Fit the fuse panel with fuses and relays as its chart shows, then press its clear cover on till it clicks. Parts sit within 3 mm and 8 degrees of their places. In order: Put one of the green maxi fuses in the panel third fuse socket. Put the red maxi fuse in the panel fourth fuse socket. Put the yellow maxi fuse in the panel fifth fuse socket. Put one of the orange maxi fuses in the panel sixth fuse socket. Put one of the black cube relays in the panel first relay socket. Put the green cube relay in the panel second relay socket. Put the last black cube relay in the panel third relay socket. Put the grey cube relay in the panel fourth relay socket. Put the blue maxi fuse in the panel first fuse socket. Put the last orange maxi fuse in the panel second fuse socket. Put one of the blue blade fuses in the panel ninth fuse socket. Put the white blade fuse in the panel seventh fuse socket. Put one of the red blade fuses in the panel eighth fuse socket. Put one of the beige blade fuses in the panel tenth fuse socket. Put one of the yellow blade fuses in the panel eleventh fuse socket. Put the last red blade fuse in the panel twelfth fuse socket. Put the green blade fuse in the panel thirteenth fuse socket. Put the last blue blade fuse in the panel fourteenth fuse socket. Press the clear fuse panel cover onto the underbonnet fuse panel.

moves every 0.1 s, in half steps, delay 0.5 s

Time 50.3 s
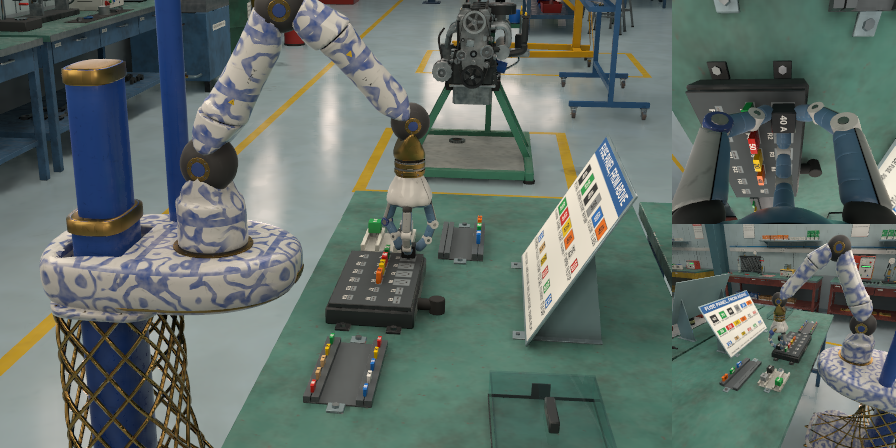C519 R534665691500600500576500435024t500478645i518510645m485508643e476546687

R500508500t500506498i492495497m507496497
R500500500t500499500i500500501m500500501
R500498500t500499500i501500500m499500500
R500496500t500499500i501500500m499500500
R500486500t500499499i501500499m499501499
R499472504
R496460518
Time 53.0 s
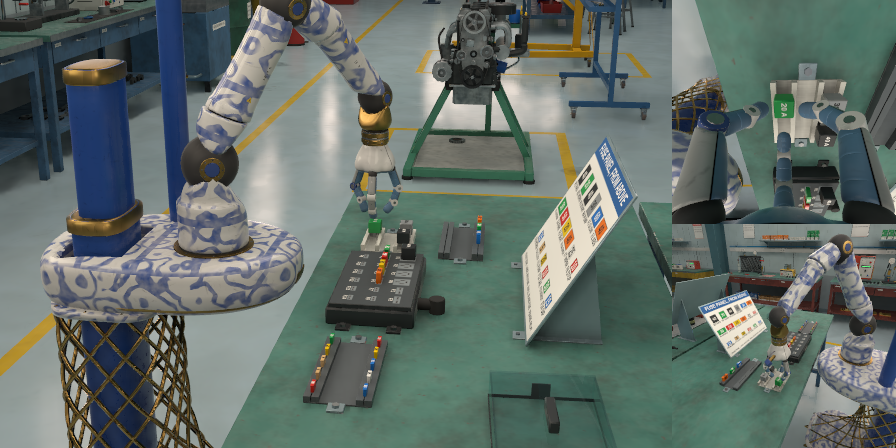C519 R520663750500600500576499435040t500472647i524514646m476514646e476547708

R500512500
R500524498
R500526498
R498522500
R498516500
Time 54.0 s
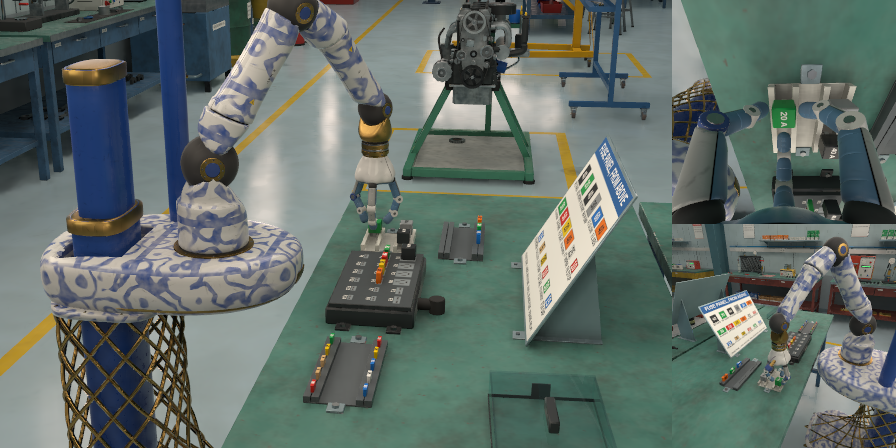C519 R520670749500600500576500435040t500472647i524514646m476514646e480549709

Rt500502500i499500500m502499500
Rt500507500i495497500m505497500
Rt500510501i492495501m508495501
Rt500503499i496498499m504498499
Rt500505496i492494495m507496496
R500502498t500509494i487491492m510495493
Ri488491493m509496495
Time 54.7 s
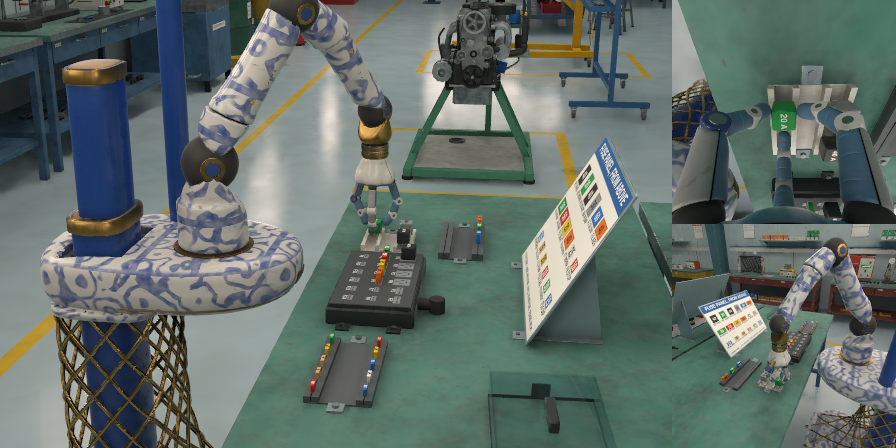C519 R520670749501600500576499435035t500475646i522513646m478513646e480549709

R500492500t500505498i494494497m503499499
R500484498
R502468492
R504456482i494493497
R508454457
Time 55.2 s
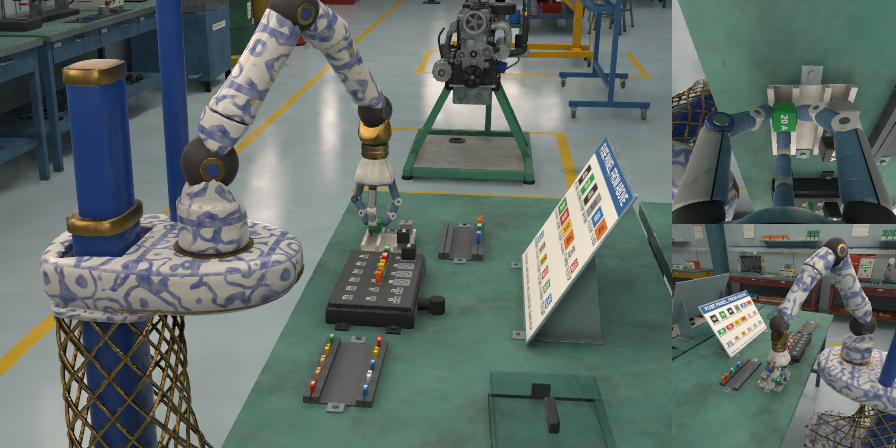C519 R520670749501600500576500435026t500478646i519512646m484509645e480549709

R514458429
R515462413t500507497i492492496m505498498
R517466405t500508497i491491495m506498497
R518472402t500509496i489491494m507497496
R518476400m507497497
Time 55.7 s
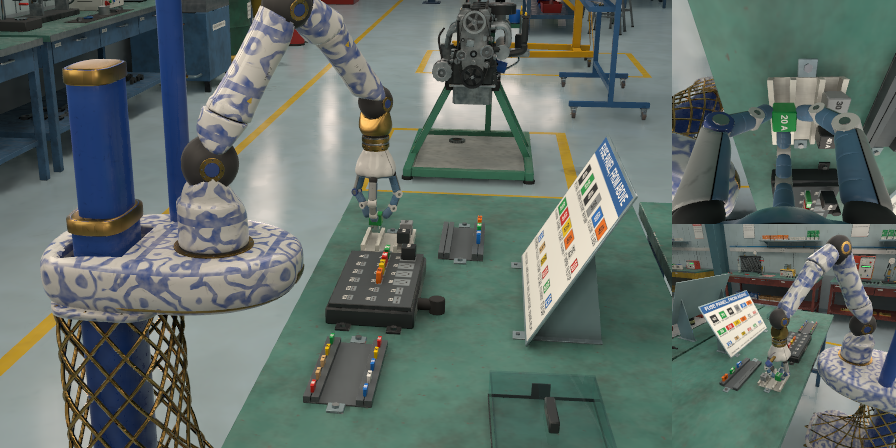C519 R521663746501600500576499435027t500478646i519512646m484509645e474546705

R518476402i489491494m506497498
R518478400i489490494
R518484400
R518490400
R516498401
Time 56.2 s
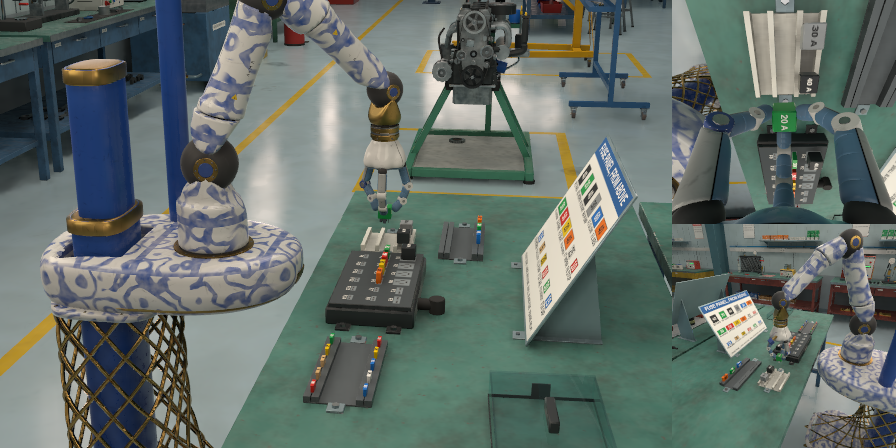C519 R525654722500600501576500435026t500478646i520512646m484509644e465541697

R517508405
R512526427
R509540453t500508497i491490495m504498498
R505538479t500509496i489489493m506497497
R502528492
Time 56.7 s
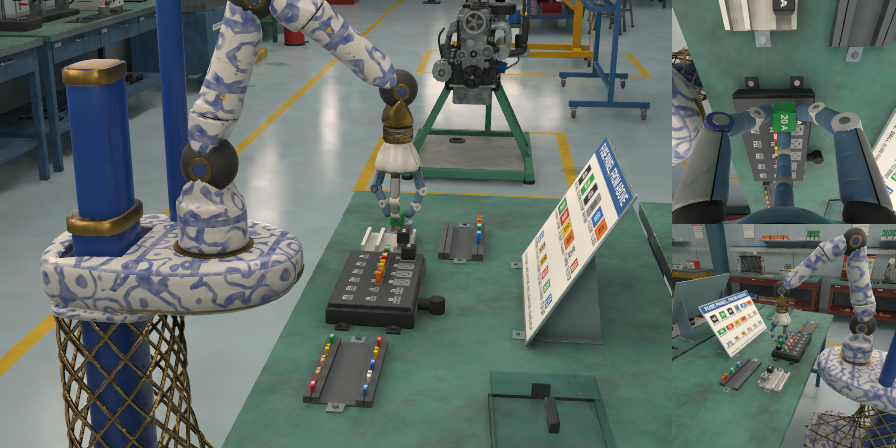C519 R530649696500600501576501435026t500478646i520512646m484509645e464541690

R500518500t500507497i491491495m503499499
R500510502t500506498i493492496m500501500
R500504500
Rm501500500
Rt500507497
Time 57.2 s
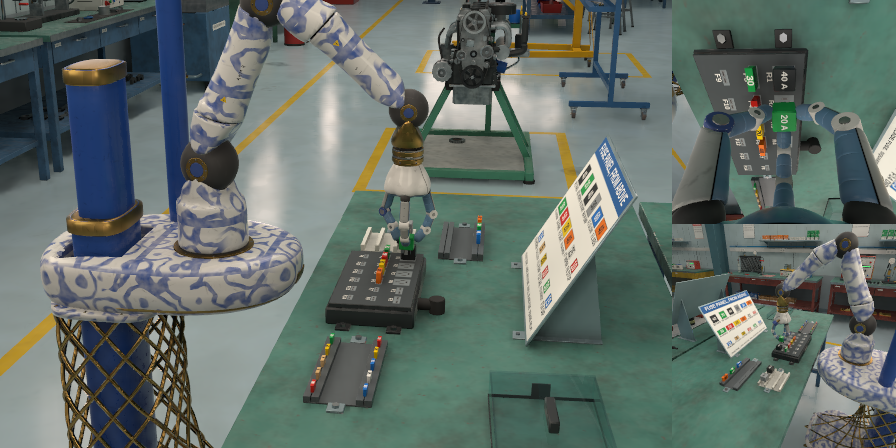C519 R533657681500600501576501435026t500478646i520511645m484509645e470544686

hold
hold
R498506498t500508497i492491495m503499499
R499512496
R499512494m503498499
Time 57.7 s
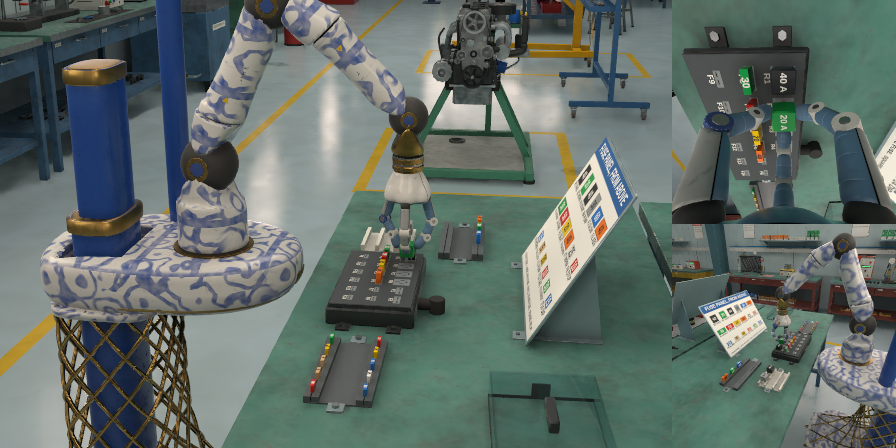C519 R533659681500600500576500435027t500477646i520511645m483510645e471544686

R499510494
R498510498
R500510500t500509497i491490495
hold
Rt500510496i490490494m504498498
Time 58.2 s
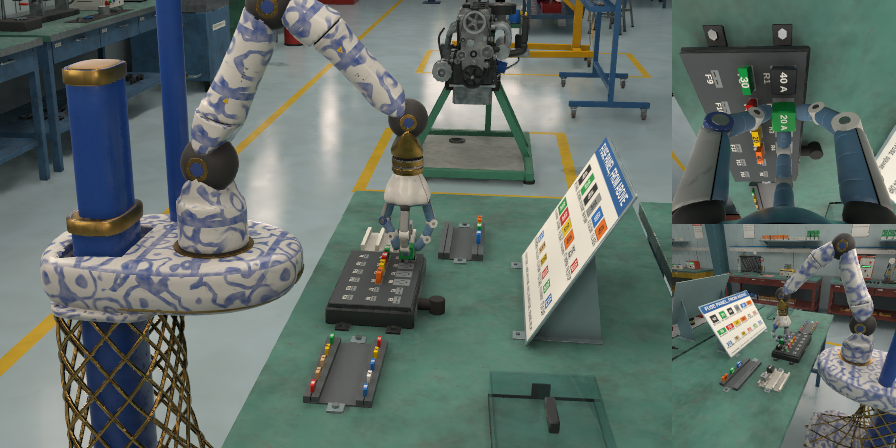C519 R533661681500600500576500435027t500477646i520511645m484509645e472545685

Ri490489494
hold
R500504500t500513495i487487492m508496497
R500510500t500521489i477482484m518490489
R498518500t500525486i473480479m522487485
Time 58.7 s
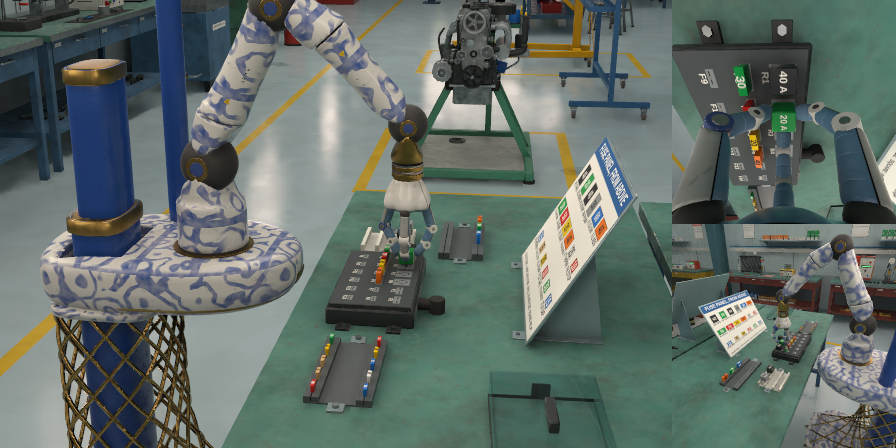C519 R532663680500600500576500435026t500477646i519511645m484509645e473545685

R500524500m521488486
R500526498i473480480m520488488
R500524498t500523488i472484482m523487483
R500518500
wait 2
R500508500t500512495i485491493m513492493
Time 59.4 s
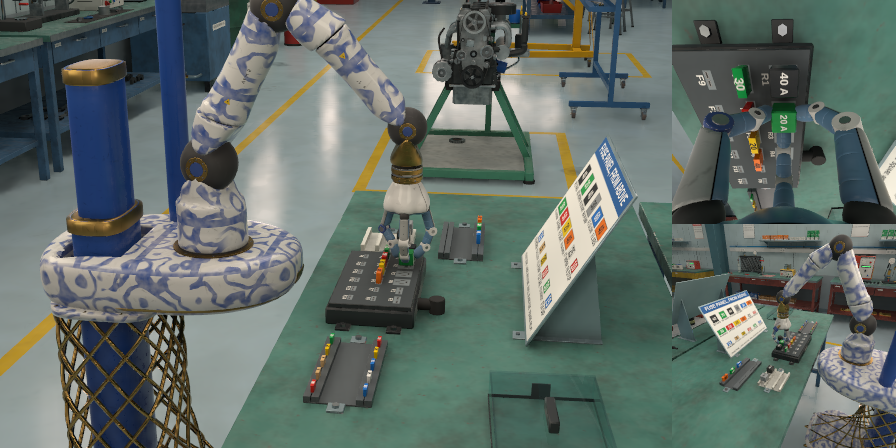C519 R532665680500600500576500435023t500479645i519510644m486508643e474546684

R500500500t500499500i499500500m501500500
R500498500i501500500m499500500
R500496500t500499500m499500500
R500486500t500499500i501500500m499500500
R502474502
R501462513m500500499
